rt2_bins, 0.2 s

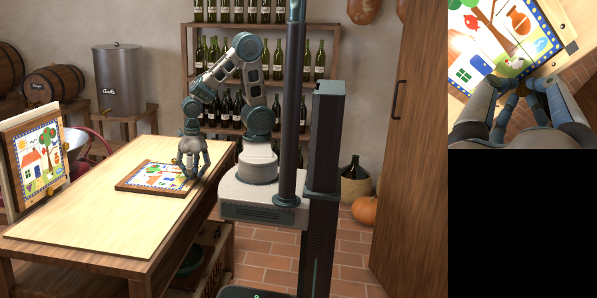R 318 -58 873, 0 0 -100, -100 -8 0, 27, tips 0 -23 158, 23 0 158, 0 23 158, -23 0 158. Base. Camera -165 1301 1510, 24 -90 -35, -97 -26 0

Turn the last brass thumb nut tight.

0 128 128 128 128 128 78 236 128 131 125 122 128 124 128 122 124 134 128 124 128 128 128
